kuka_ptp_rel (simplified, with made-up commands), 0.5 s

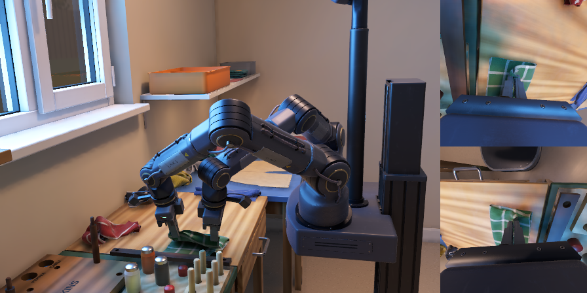R joints -76 86 -38 54 14 77 47, 364 241 818, 12 -32 -94, -8 94 -33, 3. L joints 36 48 38 92 -35 57 -156, 490 226 812, -7 -32 -94, 17 -94 31, 4. Torso joints 466. Base. Camera 41 1355 1353, 25 -94 -23, -97 -25 -4

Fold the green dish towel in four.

R: PTP_REL {A1 1.03, A2 2.81, A3 0.34, A4 -4.25, A5 -0.15, A6 1.90, A7 0.85}
R: GRIP(5.5)
L: PTP_REL {A1 1.18, A2 1.21, A3 -0.22, A4 -0.48, A5 -0.13, A6 -0.73, A7 -1.52}
L: GRIP(0.0)
